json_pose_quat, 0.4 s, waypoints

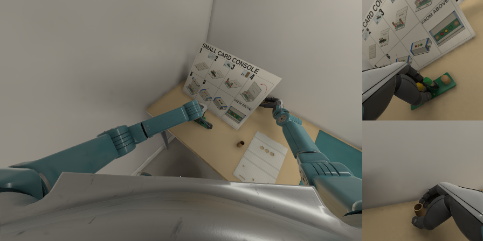R 614 -465 27, 69 45 -57, 54 -84 -1, 37, tips 15 21 124, 21 73 125, 4 73 125. L 477 -81 25, 0 0 -100, -91 41 0, 15, tips 15 -32 124, 21 -62 125, 4 -62 125. Base. Camera 117 3 601, 51 3 -86, 5 -100 0
{"right": {"position": [0.614, -0.465, 0.027], "rotation": [0.134, -0.850, -0.249, -0.445], "gripper": 0.037, "thumb": [0.015, 0.021, 0.124], "index": [0.021, 0.073, 0.125], "middle": [0.004, 0.073, 0.125]}, "left": {"position": [0.477, -0.081, 0.025], "rotation": [0.002, -0.544, 0.839, 0.000], "gripper": 0.015, "thumb": [0.015, -0.032, 0.124], "index": [0.021, -0.062, 0.125], "middle": [0.004, -0.062, 0.125]}, "base": [0.000, 0.000, 0.000]}

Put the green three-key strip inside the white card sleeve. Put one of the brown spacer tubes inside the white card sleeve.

{"right": {"position": [0.615, -0.466, 0.026], "rotation": [0.133, -0.850, -0.249, -0.445], "gripper": 0.035, "thumb": [0.015, 0.023, 0.124], "index": [0.021, 0.071, 0.125], "middle": [0.004, 0.071, 0.125]}, "left": {"gripper": 0.014, "thumb": [0.015, -0.033, 0.123], "index": [0.021, -0.060, 0.125], "middle": [0.004, -0.061, 0.125]}}
